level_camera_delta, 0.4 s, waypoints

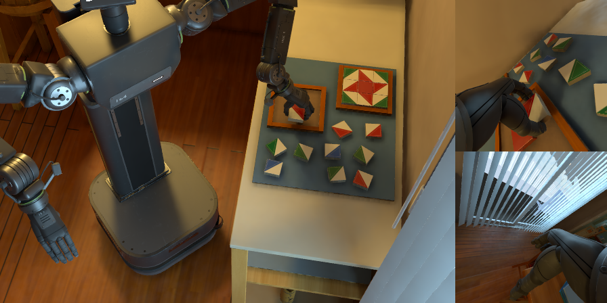R -389 1291 556, 0 100 0, 58 0 -82, 81, tips 13 -10 103, 18 89 104, 3 90 105, -11 90 102, -24 88 86. L 210 1617 1125, 0 100 -1, -98 0 19, 46, tips 13 -9 104, 20 -67 105, 6 -67 105, -8 -36 47, -18 -35 43. Base. Camera 1677, -1 85 52, 100 1 0

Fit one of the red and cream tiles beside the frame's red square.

R500500500500500500500 L499503508501496500485t500491499i500505500m500506499r500500500l500500500 B500500500
